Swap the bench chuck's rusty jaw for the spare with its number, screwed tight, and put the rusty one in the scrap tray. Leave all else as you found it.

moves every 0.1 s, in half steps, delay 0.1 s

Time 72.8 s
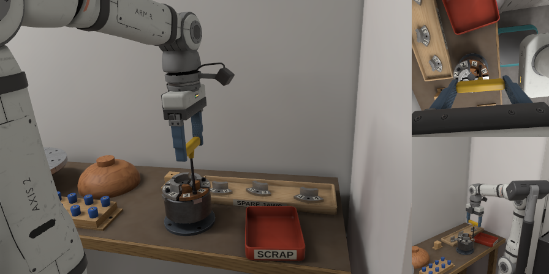C519 R486562409500600500477500403081e443490329

R501500498499386502500
R501500498500386503500
R501500498499386502500
R500500500499386502500
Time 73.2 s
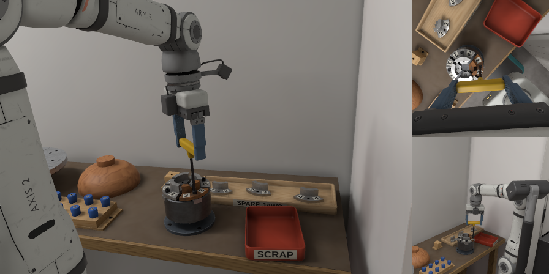C519 R486562409500600500555500417081e443490329

R500500500499386502500
R501500498499386502500
R501500498500386500500
R501500498500386500500
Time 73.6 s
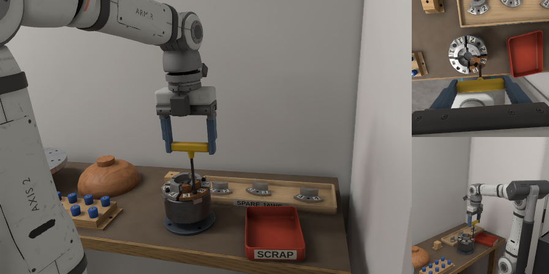C519 R487562409500600500599500483081e443490329

R500500500500386500500
R500500500499386502500
R500500500499386502500
R500500500500386500500
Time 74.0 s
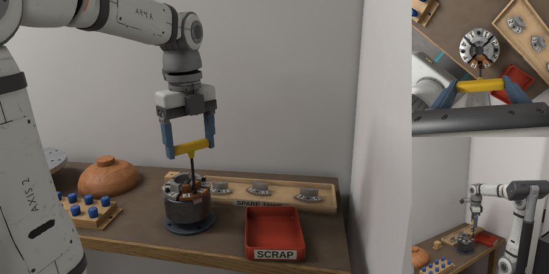C519 R487562409500600500580500560081e443490329

R500500500500386500500
R500500500500386500500
R502500501499386502500
R500500500499386502500
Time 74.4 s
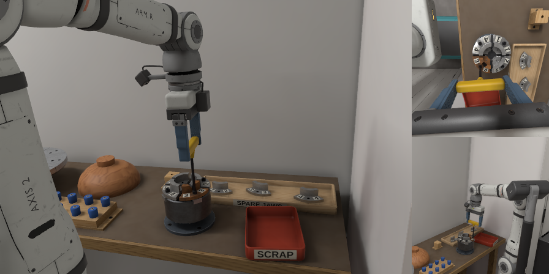C519 R487562409500600500511500599081e443490329

R500500500500390500500
R500500500500408500500
R500500500500434500500
R500494500500470500500
